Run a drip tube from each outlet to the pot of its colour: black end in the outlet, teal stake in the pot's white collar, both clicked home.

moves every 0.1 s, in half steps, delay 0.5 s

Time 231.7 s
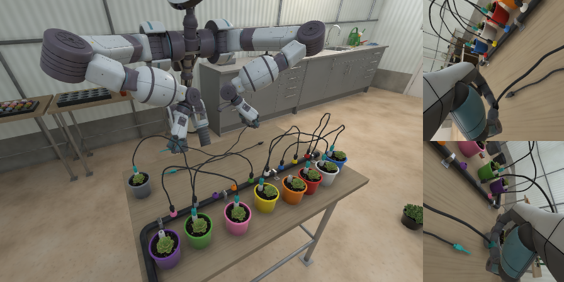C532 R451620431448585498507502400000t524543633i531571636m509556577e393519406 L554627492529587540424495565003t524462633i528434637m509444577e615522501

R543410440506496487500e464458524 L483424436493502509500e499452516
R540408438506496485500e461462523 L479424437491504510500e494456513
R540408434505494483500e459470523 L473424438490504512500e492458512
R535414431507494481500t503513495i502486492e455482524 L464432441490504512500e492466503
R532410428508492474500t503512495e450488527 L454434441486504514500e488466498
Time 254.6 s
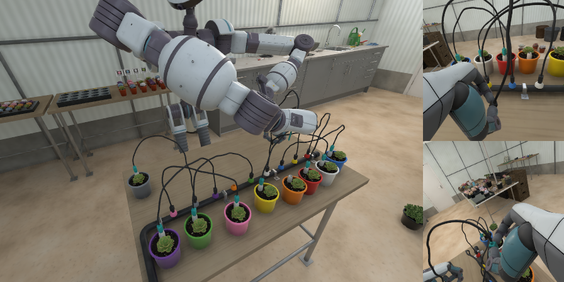C532 R566576391522562576596501471000t525543634i527572635m509556578e439501406 L575634456478591466424506565000t525456633i527428636m509444579e636540571

R493578509500494500500e506570497 L504494499489496510500
R494574511500494498500e508564499 L506494499490498512500
R496574511500494500500e511564502 L506494499488498512500
R496572511500492500500e517558507 L506494499488496512500
R497560509500494500500e517548507 L506494497489496510500
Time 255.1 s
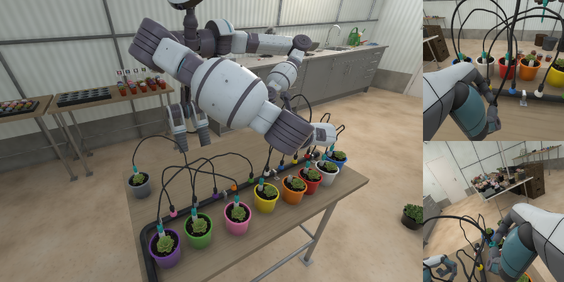C532 R576587389511562578599501486000t525543634i527572635m509556578e458517408 L577632456471585457422504562000t525456633i527428636m509444579e636541579

R497552505500496500500e511546506 L505494495489498510500
R498542502e505544505 L504492489489498510500
R498536502 L504492487491498508500
R500526500 L504490485495498505500
R500518500 L502492489
